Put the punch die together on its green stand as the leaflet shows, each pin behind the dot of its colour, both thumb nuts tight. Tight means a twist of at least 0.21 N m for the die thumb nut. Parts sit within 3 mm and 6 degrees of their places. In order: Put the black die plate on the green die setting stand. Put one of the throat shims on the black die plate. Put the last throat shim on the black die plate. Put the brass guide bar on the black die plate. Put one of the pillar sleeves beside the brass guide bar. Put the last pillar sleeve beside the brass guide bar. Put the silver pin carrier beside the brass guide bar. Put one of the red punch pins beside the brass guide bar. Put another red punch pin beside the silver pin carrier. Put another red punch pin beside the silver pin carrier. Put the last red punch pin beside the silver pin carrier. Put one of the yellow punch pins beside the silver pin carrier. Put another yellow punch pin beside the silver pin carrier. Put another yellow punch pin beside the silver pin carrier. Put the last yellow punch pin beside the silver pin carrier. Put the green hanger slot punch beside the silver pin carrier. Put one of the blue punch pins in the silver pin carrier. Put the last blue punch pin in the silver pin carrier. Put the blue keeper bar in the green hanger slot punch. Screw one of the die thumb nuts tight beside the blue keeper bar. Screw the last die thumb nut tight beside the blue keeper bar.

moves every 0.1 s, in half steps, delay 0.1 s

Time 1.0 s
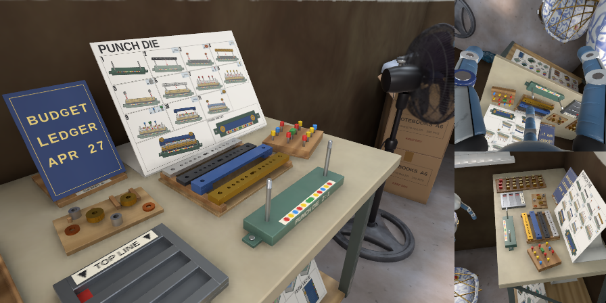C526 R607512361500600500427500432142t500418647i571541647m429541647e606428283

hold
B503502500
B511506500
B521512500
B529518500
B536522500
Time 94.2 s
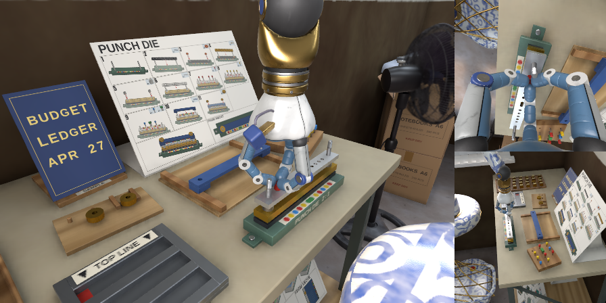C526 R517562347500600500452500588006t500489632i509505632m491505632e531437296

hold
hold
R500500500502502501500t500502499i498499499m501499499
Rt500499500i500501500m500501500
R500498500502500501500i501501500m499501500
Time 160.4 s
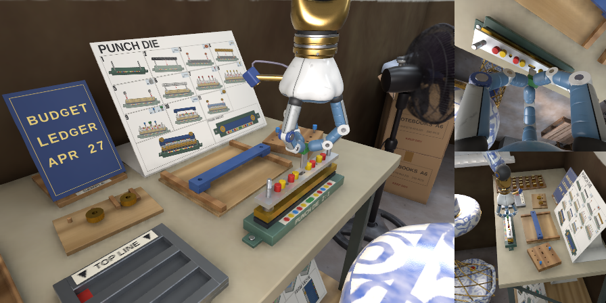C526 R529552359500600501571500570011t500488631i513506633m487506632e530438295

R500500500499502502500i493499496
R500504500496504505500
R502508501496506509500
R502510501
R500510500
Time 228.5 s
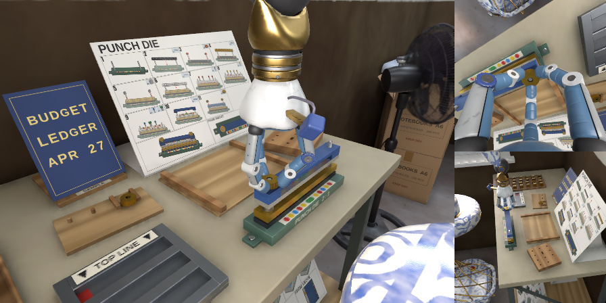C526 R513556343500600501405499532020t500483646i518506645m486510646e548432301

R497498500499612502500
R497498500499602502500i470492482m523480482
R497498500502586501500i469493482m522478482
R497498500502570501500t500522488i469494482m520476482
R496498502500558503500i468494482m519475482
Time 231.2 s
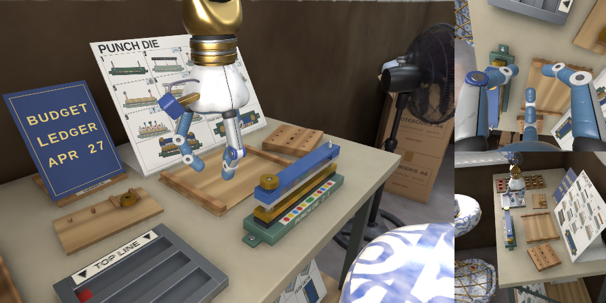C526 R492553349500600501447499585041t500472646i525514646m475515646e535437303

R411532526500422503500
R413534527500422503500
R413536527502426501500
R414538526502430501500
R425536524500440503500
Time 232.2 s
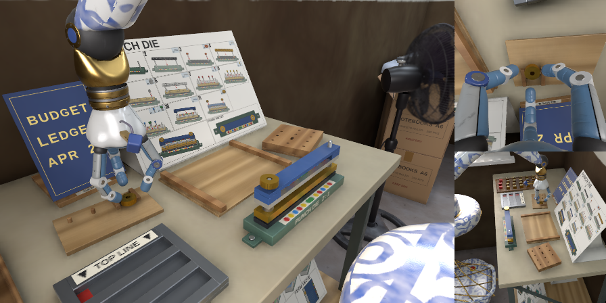C526 R453570359501600500401501490041t500472646i525514646m475515646e511464322

hold
hold
R501508498500498500500t500504500i497498500m503498500
R500514497
R500516497t500504500i497498500
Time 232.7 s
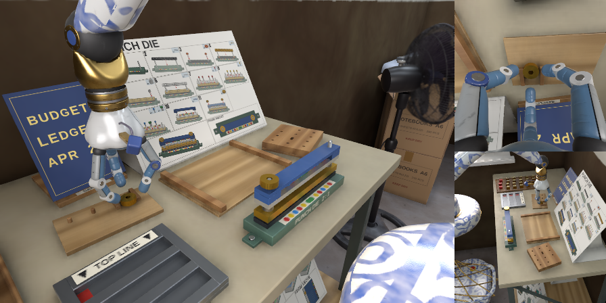C526 R453571359500600500401500488040t500472646i524514646m476514646e511464322

R500512500t500504500i496498500m503498500
Rt500504501m503498501
R500502500t500504500i496498500
Rt500505500i496498500m503498500
Rt500505500m505497500
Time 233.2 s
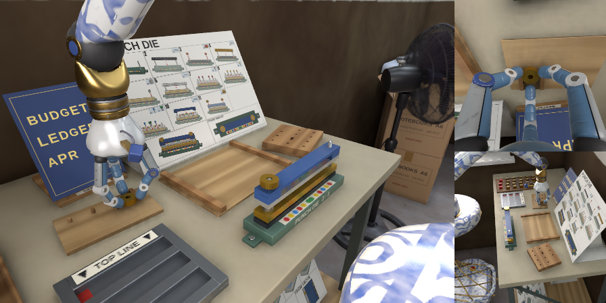C526 R453574359500600500401500488029t500479647i519511646m480512647e510466323

Rt500499500i496498500
Rt500498500i500501500m504497500
Rt500505498i496498498m504498498
Rt500511496i490494495m510494494
Rt500514495i485492493m514492492
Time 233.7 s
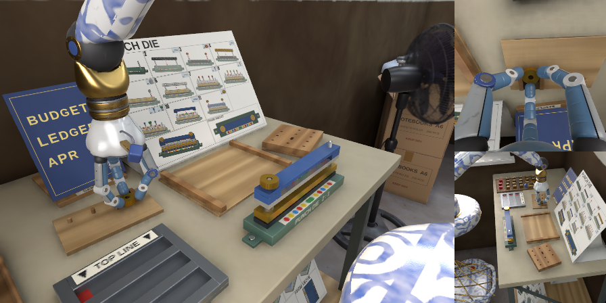C526 R453574359500600500401500488024t500480647i518510647m484509647e510466323

Rt500509496i488494494m510494494
Rt500505498i493497497m506496497
hold
Rt500502499i495498498
Rt500503499i494497498m505497498
Ri493497497m506497497
Rt500505498i492496496m508496496
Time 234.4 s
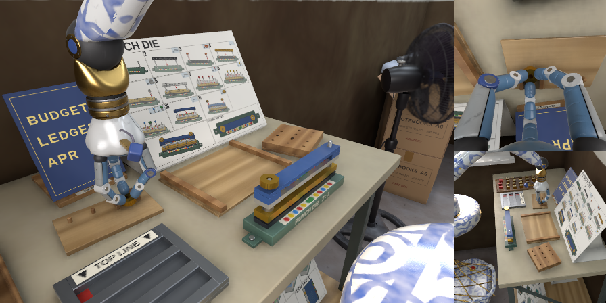C526 R453573359500600500401500488014t500487645i514508645m487507645e510466323

Ri491495495
Rt500506497i490495495m510495495
Rt500507497i489494494m511494494
Rt500508496i488494493m512494493
Ri487493493
R502500501
R502496501
R500490500t500507497i489494495m510495495
R500486500t500505498i492496496m508496496
R500488500
hold
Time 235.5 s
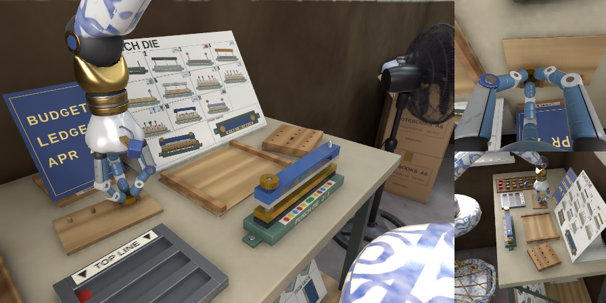C526 R453571359500600500401500488013t500487645i514507645m487507645e511465322

hold
hold
R503492500500496500500
R509484502500492500500
R526474505500488500500
R544466508500482500500
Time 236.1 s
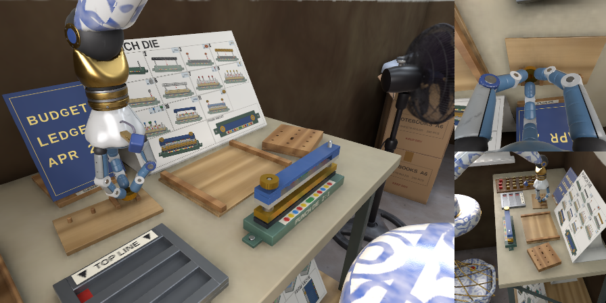C526 R453569359500600500401500485013t500487645i514507645m487507645e512463322

R564462511500474500500i491496495m509496496
R582460514500466500500
R594462515498458499500t500507496i489495494m510495494
R602462516498454499500t500508496i488494493m512494493
R602466516498450499500t500509495i487493492
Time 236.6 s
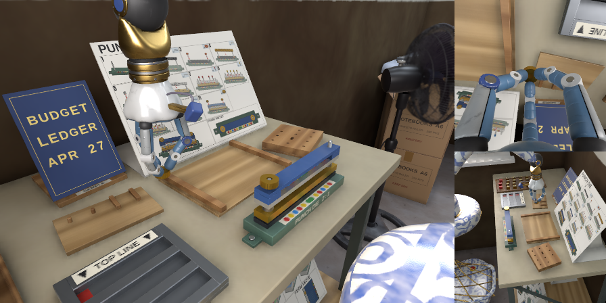C526 R471560362499600500409499459013t500487645i514507645m487507645e526450323

R604468518498448499500
R607470517500448497500
R607472517500448497500
R607474517498446499500
R606478519500448500500
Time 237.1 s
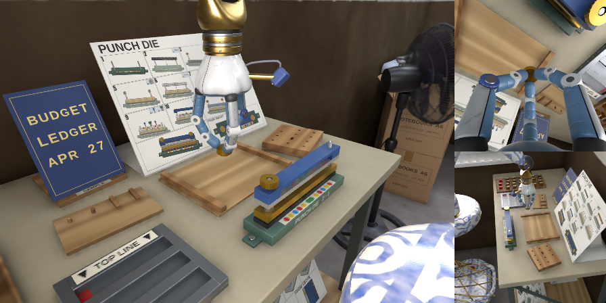C526 R499552367499600500437500422013t500487645i514507645m487507645e546439321

R606480519501450498500
R607482517500450497500
R607488517498452499500
R606492519498456499500
R591498515501464498500
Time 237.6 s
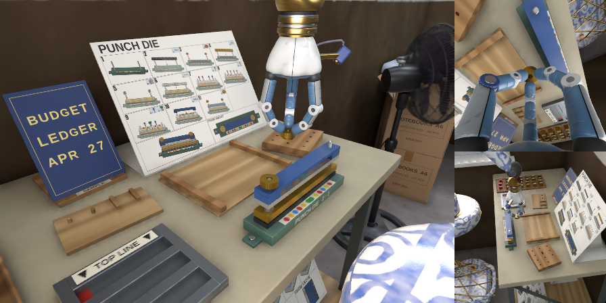C526 R528547372499600500480500402013t500487645i514507645m487507645e561434316

R576504512501470498500
R556510509500480497500
R535514506498488499500
R515510504500494500500t500507496i489495494m510495494
R504502501t500505498i492496496m508496496
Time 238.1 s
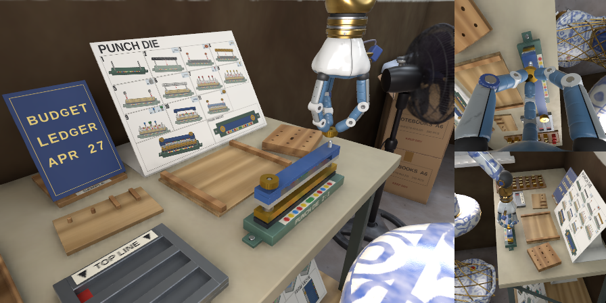C526 R547548376499600499504499400013t500487645i514507645m487507645e567433316

R500500500501500498500
hold
hold
hold
R500502500
R502504501
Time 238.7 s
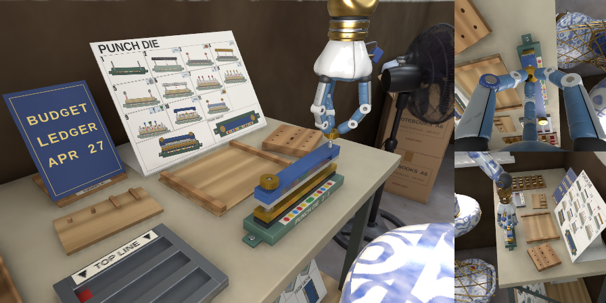C526 R547549376500600500504500400013t500487645i514507645m487507645e567434317

R502506501
R500506500
R500508500
R500508500
R500508500e492502504
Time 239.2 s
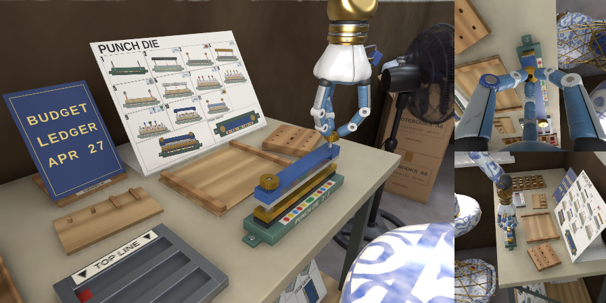C526 R547551376500600500504500400013t500487645i514507645m487507645e567434318

R500510500
R500510500
R501506498
R500500500t500506497i490495495m509495495
hold
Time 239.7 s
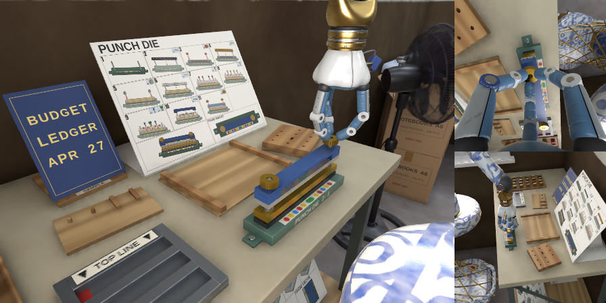C526 R547552376500600500504500400013t500487645i514507645m487507645e566434319

hold
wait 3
R501500498500522500500t500505498i492496496m508496496
R501500498500548500500
R501500498500570500500
R501500498499586502500t500507497i490495495m509495495
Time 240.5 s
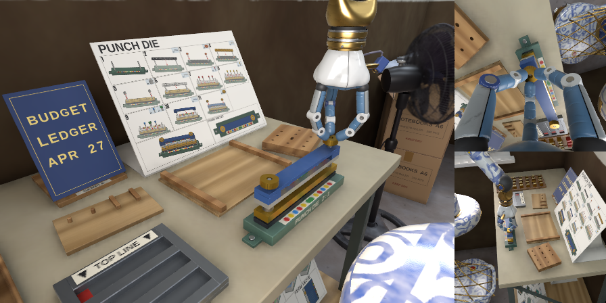C526 R547552376500600500482500402013t500487645i514507645m487507645e566434319

R501500498499602502500t500508496i489494494m511495494
R501500498500610500500t500509495i487493493m513494493
R501500498498612499500
R501500498497612500500
R501500498500614500500
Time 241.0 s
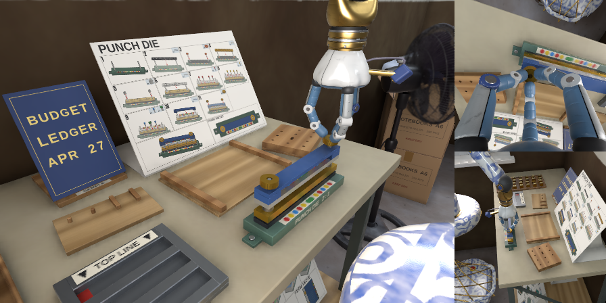C526 R547552376500600500409500459013t500487645i514507645m487507645e562434318

R500500497500614500500
R498500499500614500500
R500500500497614500500
R501500498497614500500
R501500498500612500500
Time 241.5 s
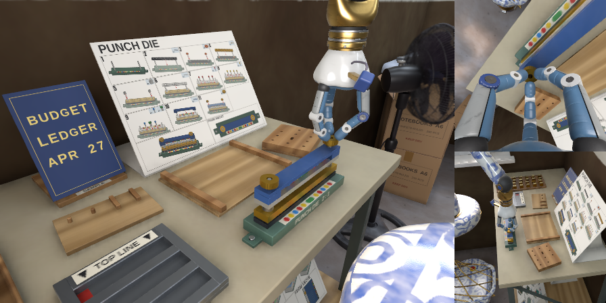C526 R547553376499600500420500560013t500487645i514507645m487507645e558435317

R500500497500612500500
R500500500500614500500
R500500500498614499500
R500500500498612499500
R501500498500614500500
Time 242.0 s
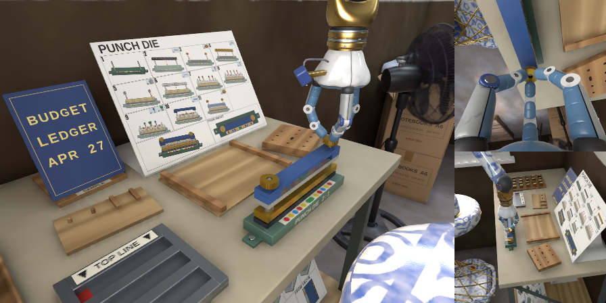C526 R547553376500600500512500599013t500487645i514507646m487507645e553435316

R501500498500614500500
R501500498500614500500e471506496
R500500500500614500500
R501500498500614500500
R501500498498612499500
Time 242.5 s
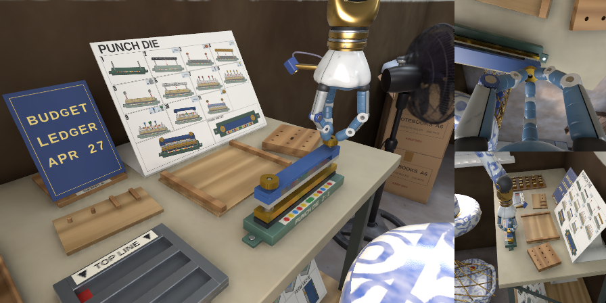C526 R547553376499600500592500538013t500487645i514507646m487507645e547436315

R501500498498612499500
R501502498498612499500
R501502498500612500500
R501502498500612500500
R501502498498614499500
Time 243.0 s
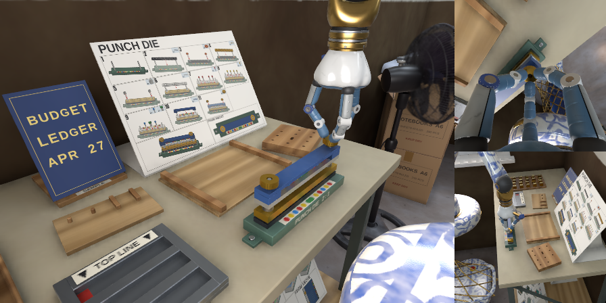C526 R547553376499600500580501439013t500486645i514507645m487507645e539438313

R501502498498612499500
R501502498498594499500
R501502498498572499500
R501500498498540499500
hold
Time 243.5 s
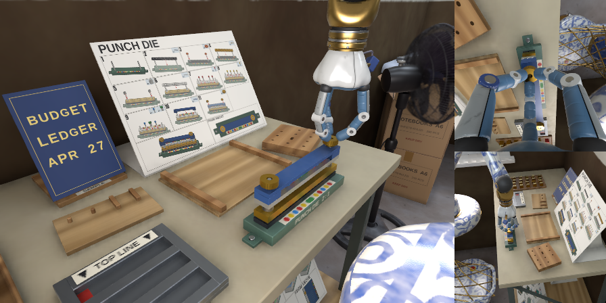C526 R547553376499600500508500400013t500486645i514507645m487506645e530443312

hold
hold
R502500501500496500500t500508496i489495493m511495493
R502500501500488500500t500501498i496499497m503499497
R500500500500466500500t500492501i504503500m495504500
R500500500500442500500t500490502i507505502m493505502
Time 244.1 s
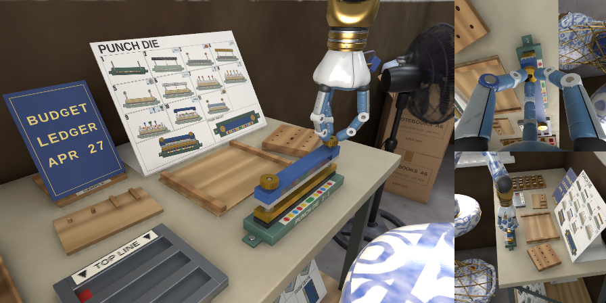C526 R547553376499600500508500400014t500487645i514507645m487507645e529443312

R500498500500412500500t500490502i508505502m492506502
R500500500500390500500t500495501i505503502m495503502
R500500500500382500500i502501500
R500498500500380500500
R499498502500380500500
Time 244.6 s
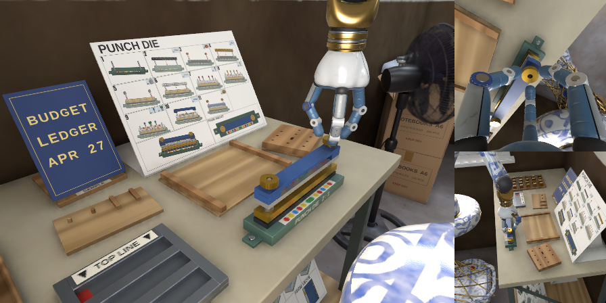C526 R547553376500600500579500438033t500476647i521512647m479512647e538439313

R500500500500380500500
R500500500499382502500
R500498500499382502500
R500498500502380501500
R500500500502380501500
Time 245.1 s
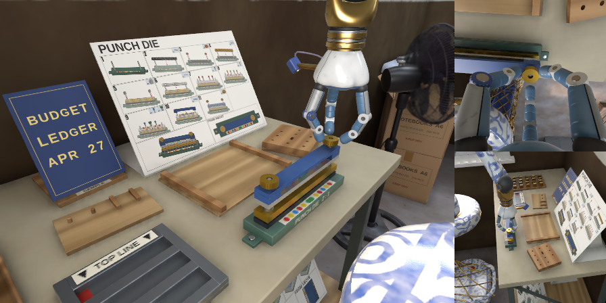C526 R547553376500600500590500543033t500476647i521512646m479512647e547436315

R500500500500380500500
R500500500500380500500
R500498500499380502500
R500498500500380500500
R500500500500380500500
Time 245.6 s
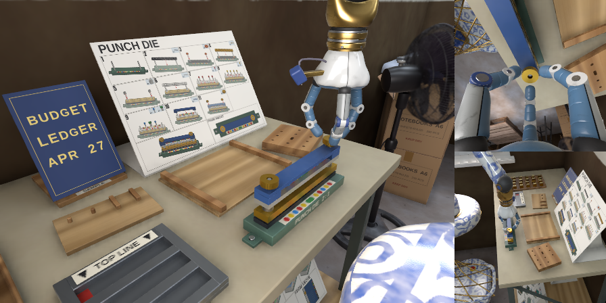C526 R547553376499600500502500600033t500476647i521512646m479512647e553435316

R500500500500382500500
R502500501500382500500
R500500500500382500500
R500500500500380500500
R500498500500380500500
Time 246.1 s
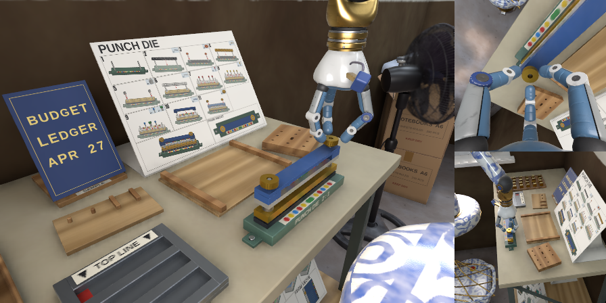C526 R547553376500600500411500546033t500476647i521512646m479512647e558435317

R500498500500380500500
R500500500500382500500
R500500500500380500500
R500500500500382500500
R500500500500380500500
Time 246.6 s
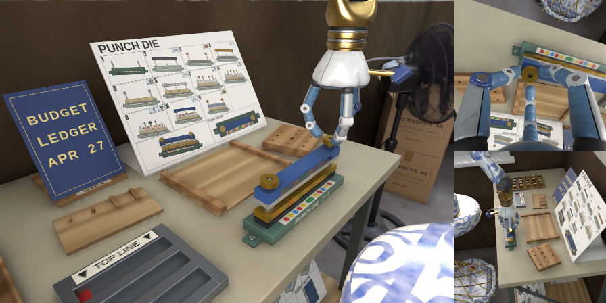C526 R547553376500600500420500441033t500476647i521512646m479512647e563434318

R500500500500384500500
R500500500500402500500
R500500500502426501500
R500498500502460501500
R500498500500486500500
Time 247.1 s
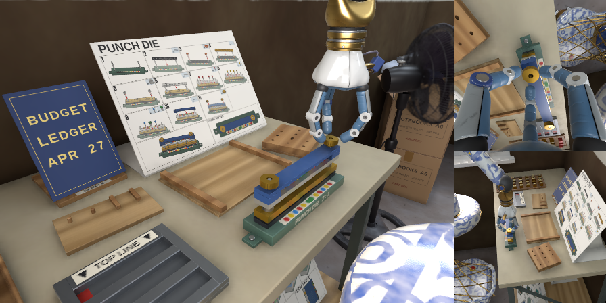C526 R547553376500600500502500400033t500476647i521512646m479512647e567435320

R500500500
hold
Rt500503500i498499500m503498500
R500500500500504500500t500505500i496498500m505497500
R500500500500512500500t500505500m505497499
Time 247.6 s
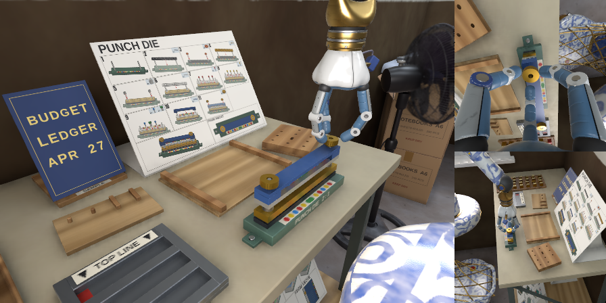C526 R547553376500600500508500400032t500476647i521512646m479512647e567435320

R500500500500532500500t500505500i496498500m505497499
R500498500500556500500t500505500i496498500m505497500
R500498500500584500500t500505500i496498500m504498500
R500500500500606500500t500505500i496498500m504498500
R500502500500618500500t500505500i496497500m505497500
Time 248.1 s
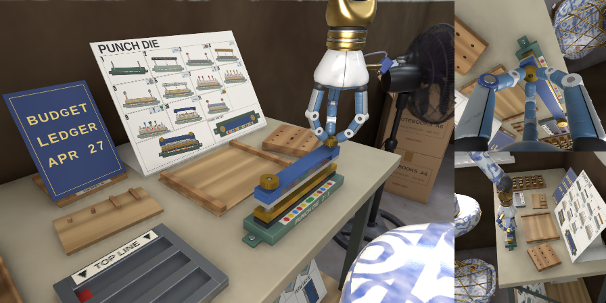C526 R547552376500600500467500406017t500484647i515509647m486509647e566435319

R500502500500620500500t500505500i496497500m504497500
R500502500500620500500t500501500i499501500m505496500
R500504500500620500500t500500499m506496499
R500504500497620500500t500505498i493498497m505496497e474502498
R501504498497620500500t500511495i487493494m510492493
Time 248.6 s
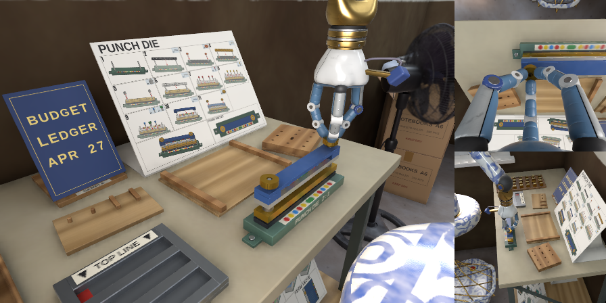C526 R547552377500600501401500487012t500487647i515508647m490507648e561434317

R500504497498618499500t500516493i482490490m516489489
R500504497500618500500t500516492i481489489m517489488
R500504497500622500500m518489488
R500504497498618499500
R498504499497620500500
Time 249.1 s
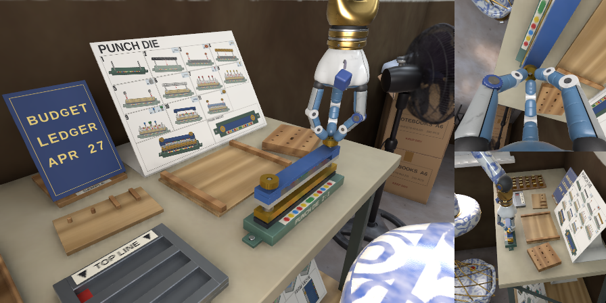C526 R547552377500600501444499583012t500487648i513509647m489507648e556435316

R498504499499620502500
R498504499500620500500
R497504498500620500500
R497504500500620500500
R497504500500620500500
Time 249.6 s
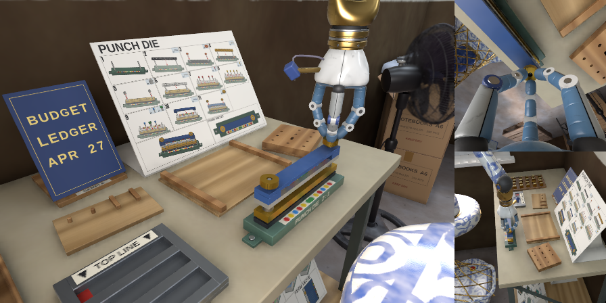C526 R548552376500600500550500587012t500487648i513509647m489507648e551435315

R497506500498620499500
R497506500500620500500
R497506500500618500500
R499506502500618500500
R499506502500620500500
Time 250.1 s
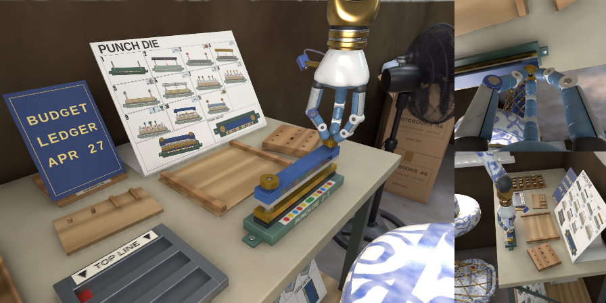C526 R547552376500600500600500494012t500487648i513509647m489507648e543437314

R499506502500620500500
R499506502500622500500
R500506503498616499500e450524497
R502506501498598499500
R502506501500576500500
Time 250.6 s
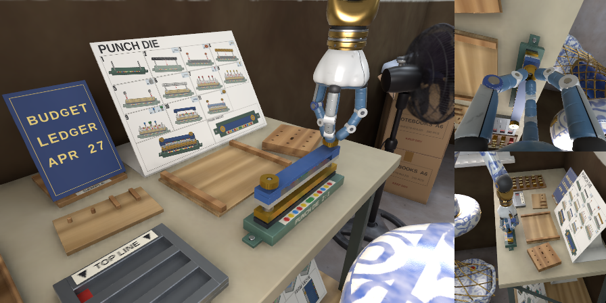C526 R547552376499600500540500408012t500487648i513509647m489507648e533441312

R502506501500540500500
hold
hold
R500500500500500500500
hold
hold
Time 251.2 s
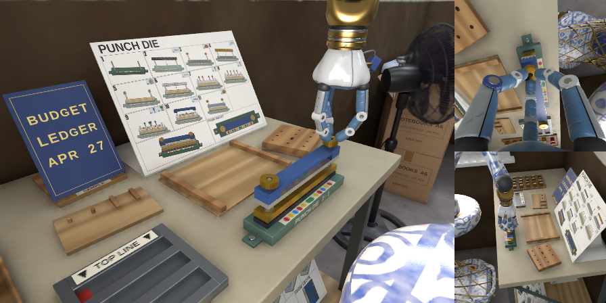C526 R547552376499600500505500400012t500487648i513509648m489507648e529443312

hold
R502502501500496500500
R503506500500490500500t500511493i486491491m513491490
R503506500500468500500t500500497i497497496m502498496
R502506501500442500500t500491499i506502499m492504499
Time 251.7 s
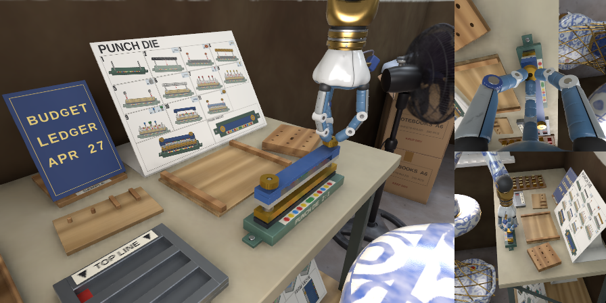C526 R547552376499600500511500401012t500487647i512509647m489507647e529443312

R502504501500412500500t500489500i509503500m491506500
R502502501502390501500t500488501i510504501m490506501
R500500500502382501500t500494501i505502501
R500498500502380501500t500499500m498501500
R500498500500380500500t500501500
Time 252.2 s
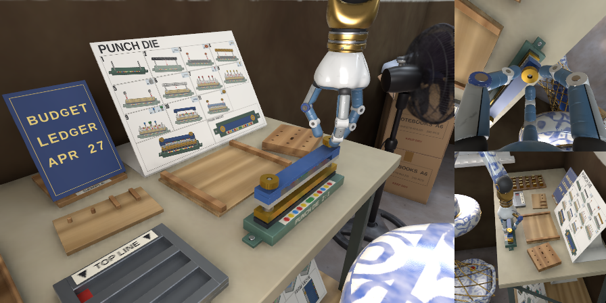C526 R547553376500600500585500448034t500475647i521512647m478512647e538439314

R500498500500382500500i499500500
R499500502500380500500t500501500
R500500500502380501500
R500500500500380500500
R500498500500382500500
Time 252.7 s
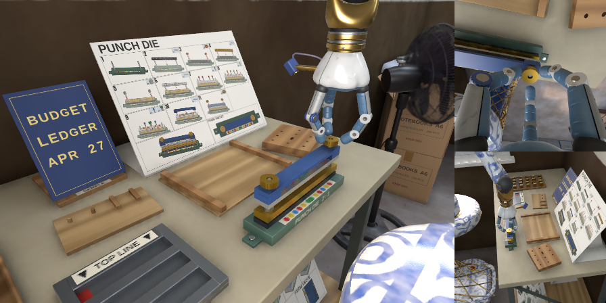C526 R547553376500600500585500553033t500476647i521512647m479512647e547436315

R500498500499382502500
R500500500499380502500
R500500500500378500500
R500500500500380500500
R500500500500382500500
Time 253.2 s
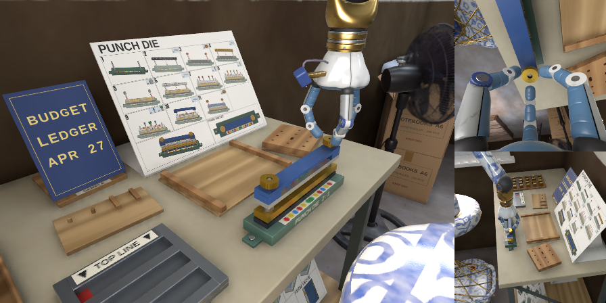C526 R547553376500600500489500599033t500476647i521512647m479512647e553435316

R500500500500382500500
R500500500500382500500
R500498500500382500500
R500498500500380500500
R500500500500380500500
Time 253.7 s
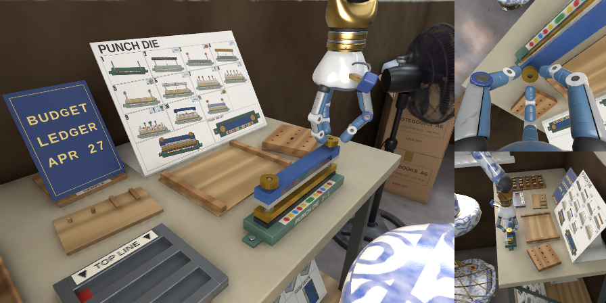C526 R547553376500600500406500535033t500476647i521512647m479512647e558435317

R500500500500380500500
R499500502500382500500
R500500500500382500500
R500500500500382500500
R500500500500382500500
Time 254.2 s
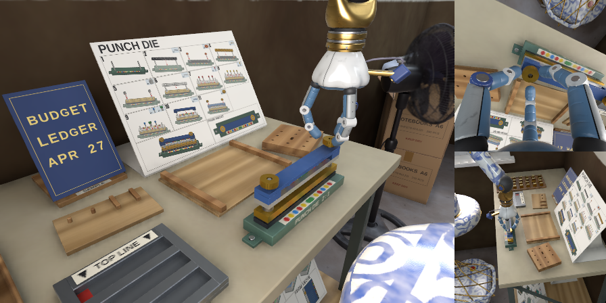C526 R547553376500600500427500431033t500476647i521512647m479512647e563435319

R500500500500384500500
R500500500500402500500
R500498500500426500500
R500498500500460500500
hold
